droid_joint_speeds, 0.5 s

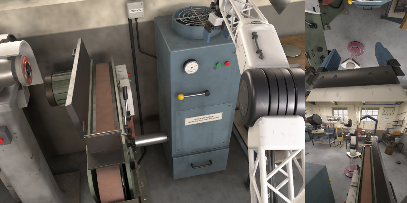R joints 58 -3 44 53 9 83 154, 511 -729 1297, 16 4 -99, -53 -84 -12, 94. Camera 65 345 1909, 46 -61 -65, -82 -57 -5

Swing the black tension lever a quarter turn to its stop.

[-0.14, 0.24, -0.35, 0.40, 0.54, -0.14, -0.69, 0.00]
